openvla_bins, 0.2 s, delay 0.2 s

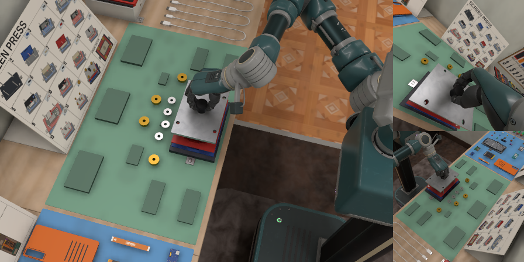R 17 -68 1112, -6 45 89, -96 -26 7, 17, tips 15 32 126, 24 65 126, 6 63 125, -10 41 58, -21 40 53. Base. Camera 1051, 2 -49 -87

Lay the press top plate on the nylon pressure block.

128 130 132 128 128 128 6 128 128 128 128 128 128 128 128 128 128 128 128 128 128 128 128 128 128
